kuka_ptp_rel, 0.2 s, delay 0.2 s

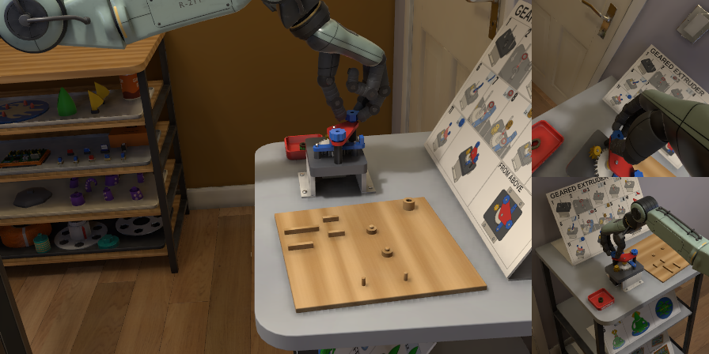R joints 10 -1 101 2 -63 -4, 571 -61 125, 0 0 -100, 99 -12 0, 14, tips 20 39 148, 31 72 149, 7 72 150, -14 50 68. Torso joints 825. Camera 193 -927 483, 22 86 -45, 96 -28 -7

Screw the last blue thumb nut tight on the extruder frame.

PTP_REL {A1 -4.05, A2 0.84, A3 -0.80, A4 -9.76, A5 -3.89, A6 16.87}
GRIP(0.0)
